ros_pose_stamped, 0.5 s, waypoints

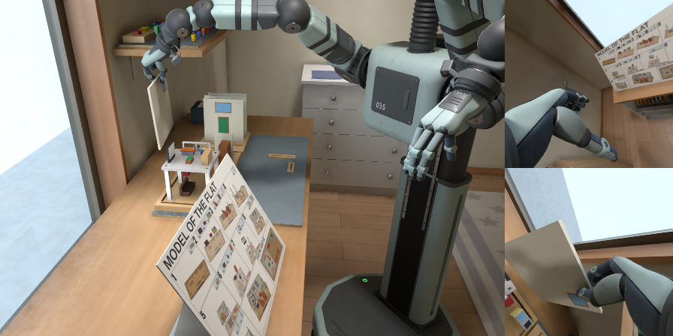R 619 -440 1135, -26 -33 -91, 81 -58 -3, 2, tips 13 31 104, 21 45 106, 6 46 105, -9 36 47. L 435 357 1160, 0 0 -100, -100 0 0, 81, tips 13 10 103, 18 -89 104, 3 -89 105, -11 -90 102. Base. Camera 976 731 1458, -44 -77 -46, -87 50 -1
right_pose: {position: {x: 0.6187, y: -0.4398, z: 1.1351}, orientation: {x: 0.867, y: 0.450, z: -0.197, w: 0.087}}
right_gripper: {position: 0.0015}
right_thumb: {thumb_x: 0.0127, thumb_y: 0.0313, thumb_z: 0.1044}
right_index: {index_x: 0.0207, index_y: 0.0450, index_z: 0.1057}
right_middle: {middle_x: 0.0056, middle_y: 0.0459, middle_z: 0.1051}
right_ring: {ring_x: -0.0091, ring_y: 0.0360, ring_z: 0.0465}
left_pose: {position: {x: 0.4348, y: 0.3570, z: 1.1597}, orientation: {x: 0.707, y: -0.707, z: -0.001, w: 0.001}}
left_gripper: {position: 0.0806}
left_thumb: {thumb_x: 0.0126, thumb_y: 0.0103, thumb_z: 0.1033}
left_index: {index_x: 0.0177, index_y: -0.0890, index_z: 0.1043}
left_middle: {middle_x: 0.0033, middle_y: -0.0895, middle_z: 0.1053}
left_ring: {ring_x: -0.0105, ring_y: -0.0901, ring_z: 0.1021}
base: {forward: 0.0000, left: 0.0000, turn_left: 0.000}

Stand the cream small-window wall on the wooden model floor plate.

right_pose: {position: {x: 0.6218, y: -0.4341, z: 1.0210}, orientation: {x: 0.873, y: 0.436, z: -0.199, w: 0.087}}
right_gripper: {position: 0.0002}
right_thumb: {thumb_x: 0.0152, thumb_y: 0.0433, thumb_z: 0.1004}
right_index: {index_x: 0.0188, index_y: 0.0383, index_z: 0.1031}
right_middle: {middle_x: 0.0048, middle_y: 0.0403, middle_z: 0.1021}
right_ring: {ring_x: -0.0086, ring_y: 0.0355, ring_z: 0.0468}
left_pose: {position: {x: 0.4339, y: 0.3573, z: 1.1600}, orientation: {x: 0.707, y: -0.707, z: -0.001, w: 0.001}}
base: {forward: 0.0000, left: 0.0001, turn_left: 0.000}
